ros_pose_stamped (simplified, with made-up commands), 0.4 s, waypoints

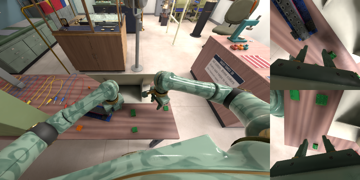R 361 -202 124, 1 1 -100, 97 25 1, 49. L 398 43 82, -1 1 -100, 38 -93 -1, 49. Base. Camera 124 -17 613, 60 -14 -79, -23 -97 0
right_pose: {position: {x: 0.3613, y: -0.2016, z: 0.1241}, orientation: {x: 0.611, y: 0.792, z: 0.005, w: 0.000}}
right_gripper: {position: 0.0492}
left_pose: {position: {x: 0.3981, y: 0.0430, z: 0.0824}, orientation: {x: -0.981, y: -0.193, z: 0.004, w: 0.006}}
left_gripper: {position: 0.0492}
base: {forward: 0.0000, left: 0.0000, turn_left: 0.000}

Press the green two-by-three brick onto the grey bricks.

right_pose: {position: {x: 0.3707, y: -0.2909, z: 0.1118}, orientation: {x: 0.502, y: 0.865, z: 0.002, w: -0.001}}
left_pose: {position: {x: 0.3843, y: -0.0651, z: 0.0486}, orientation: {x: -0.999, y: 0.047, z: 0.004, w: -0.001}}
base: {forward: 0.0001, left: -0.0001, turn_left: 0.000}
